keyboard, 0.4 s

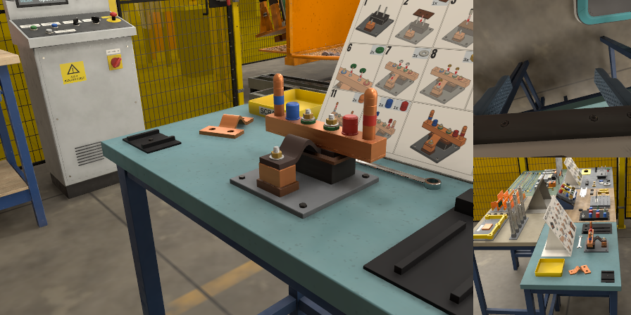R -214 74 347, 0 100 0, -42 0 91, 109. Base. Camera 1120, -2 36 93, 100 6 0

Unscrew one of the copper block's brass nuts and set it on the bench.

> d63 w43 e31 x58
